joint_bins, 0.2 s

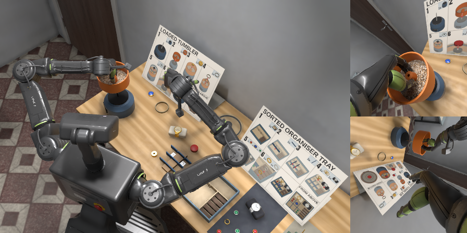R joints 114 43 -73 109 88 -74 -46, 497 -112 358, 82 -17 -55, -1 95 -31, 96, tips 15 -12 123, 21 106 124, 4 106 125, -13 107 122, -28 104 102. L joints 127 47 -106 115 78 -93 93, 476 224 232, 5 1 -100, -87 -50 -5, 20, tips 14 -30 124, 23 -65 125, 6 -66 125, -10 -43 56, -22 -42 51. Torso joints 317. Base. Camera -410 -534 1522, 51 26 -82, 44 -90 -1

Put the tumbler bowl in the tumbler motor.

128 128 128 128 128 128 128 255 128 128 128 128 128 128 128 128 128 128 128 128 128 128 128 124 129 126 132 123 131 134 13 128 128 128 128 128 128 128 128 128 128 128 128 128 128 128 128 128 128 128
